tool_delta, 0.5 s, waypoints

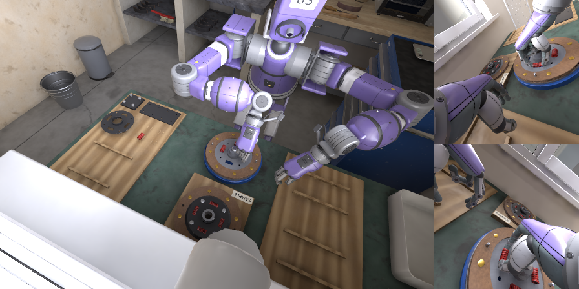R 160 678 447, 0 100 0, -42 0 -91, 14, tips 15 26 124, 15 65 125, 7 45 62, -10 43 56. L 295 657 352, 0 100 0, 93 0 36, 43, tips 14 -18 124, 23 -75 126, 6 -76 126, -10 -40 66. Base. Camera 730, 6 80 59, 100 -7 0

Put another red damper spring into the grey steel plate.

R500500500500500500503t500498500i500502500m500500500r500500500 L500500500500500500501t500500500i500499500r500500500 B500500500
